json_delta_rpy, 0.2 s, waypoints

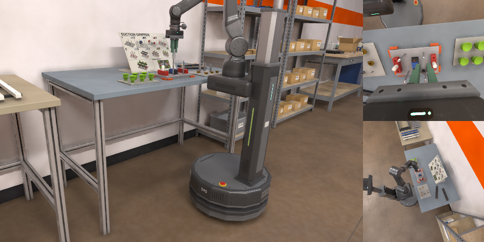R 352 246 1025, 0 0 -100, 1 100 0, 17. Base. Camera -880 1415 1153, 66 -68 -33, -70 -71 5

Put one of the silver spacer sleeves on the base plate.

{"arm": {"position": {"x": -0.5, "y": 1.2, "z": -1.5}, "rotation": {"roll": 0.1, "pitch": 0.0, "yaw": 0.0}, "grip": 0.00}, "base": {"forward": -0.1, "left": 0.0, "turn_left": 0.0}}
